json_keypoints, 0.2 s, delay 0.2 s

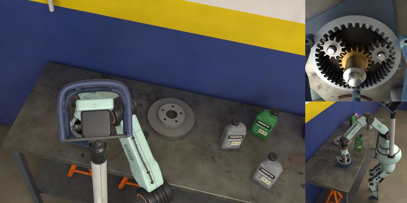R 429 342 933, -1 0 -100, 44 -90 0, 142, tips 0 -80 147, 67 39 147, -69 40 147. Base. Camera -648 107 2534, 61 -5 -79, 0 -100 7
{"arm": {"points": [430.2, 342.7, 1053.3, 394.2, 415.0, 933.2, 464.7, 269.5, 933.3], "thumb": [0.0, -79.7, 147.1], "index": [67.0, 39.0, 146.8], "middle": [-68.5, 39.9, 147.0]}, "base": [0.0, 0.0, 0.000]}

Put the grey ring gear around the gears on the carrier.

{"arm": {"points": [430.4, 342.9, 1049.2, 395.1, 414.0, 929.2, 464.4, 271.1, 929.3], "thumb": [0.0, -81.3, 147.0], "index": [68.1, 39.6, 147.2], "middle": [-69.7, 40.4, 147.5]}}
